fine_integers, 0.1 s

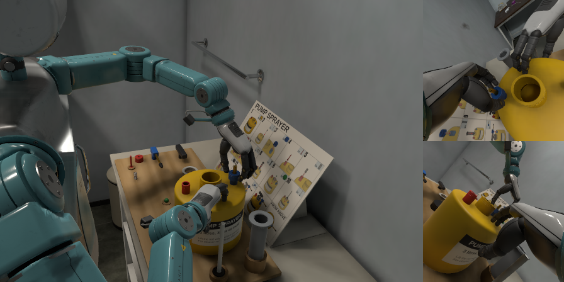R 426 -45 151, 44 34 -83, 65 52 55, 70, tips 15 4 124, 24 89 125, 6 89 125. L 519 35 198, 0 1 -100, -48 88 1, 36, tips 15 -22 124, 24 -72 125, 6 -72 125. Base. Camera 143 -644 696, 36 81 -47, 92 -39 5
42554,-4513,15061,12074,25096,7536,7017,1515,417,12431,2368,8926,12539,647,8944,12534,51861,3542,19758,-7824,30375,187,3555,1491,-2171,12426,2354,-7235,12485,600,-7217,12517,0,0,0

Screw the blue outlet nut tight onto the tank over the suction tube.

42542,-4690,14078,12268,25313,7140,5537,1543,452,12399,2367,8888,12568,561,7706,12491,51824,3383,19758,-13260,28511,25,3555,1509,-2176,12429,2352,-7241,12482,598,-7224,12513,-19,16,1
